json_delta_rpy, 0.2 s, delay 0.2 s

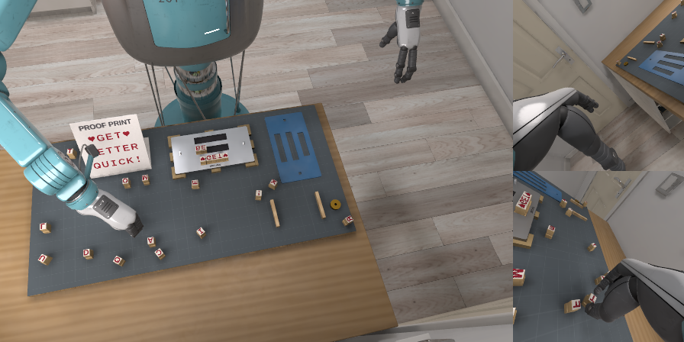R 569 -221 48, 0 0 -100, 68 73 0, 11, tips 15 29 124, 15 65 126, 7 43 74. L 311 482 171, 0 0 -100, -100 0 0, 96, tips 15 12 123, 21 -106 124, 4 -106 125. Base. Camera 868 -30 876, -41 14 -90, 22 97 5

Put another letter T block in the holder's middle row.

{"right": {"position": {"x": -0.4, "y": 0.1, "z": -0.4}}}
